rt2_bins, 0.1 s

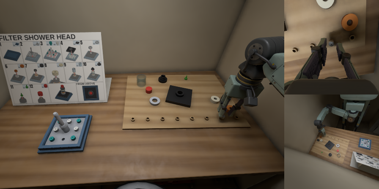R 557 -344 57, 0 0 -100, -27 -96 0, 24. Base. Head -3 43. Camera 238 -4 464, 72 -4 -69, -5 -100 0

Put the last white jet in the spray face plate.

0 128 128 126 128 128 128 203 128 128 128 128 128
